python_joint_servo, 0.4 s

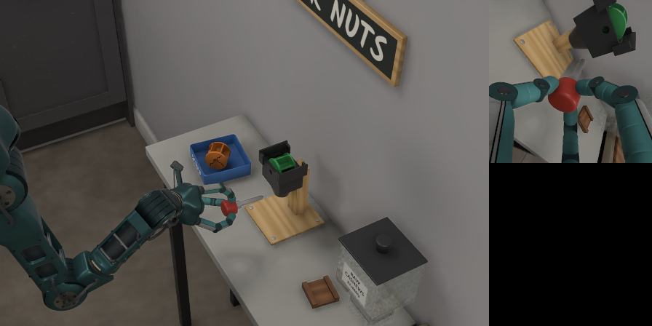R joints 19 5 128 39 -96 50, 540 -65 150, 88 -17 -45, 6 -89 45, 29, tips 0 -25 151, 13 8 151, -24 14 152. Torso joints 712. Base. Camera -126 -974 1343, 45 57 -69, 78 -62 0
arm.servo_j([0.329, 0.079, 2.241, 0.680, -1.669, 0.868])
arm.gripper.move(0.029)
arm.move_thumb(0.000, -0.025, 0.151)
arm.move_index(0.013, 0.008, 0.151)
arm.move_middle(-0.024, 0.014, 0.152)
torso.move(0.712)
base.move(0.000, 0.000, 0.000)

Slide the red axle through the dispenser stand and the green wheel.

arm.servo_j([0.248, 0.162, 2.255, 0.643, -1.671, 0.942])
arm.gripper.move(0.014)
arm.move_thumb(0.000, 0.006, 0.133)
arm.move_index(-0.021, -0.012, 0.121)
arm.move_middle(0.016, -0.009, 0.123)
